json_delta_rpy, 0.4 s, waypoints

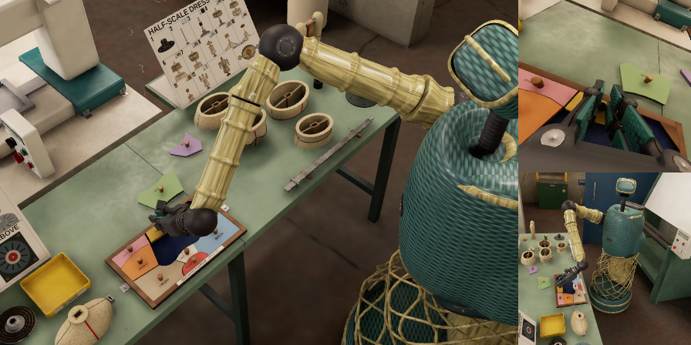R 864 50 813, 68 -37 -64, -48 -88 0, 13. Camera 385 977 2176, 13 -64 -76, -99 -17 -2

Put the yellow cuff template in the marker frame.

{"arm": {"position": {"x": 4.1, "y": 0.7, "z": -8.2}, "grip": 0.01}}
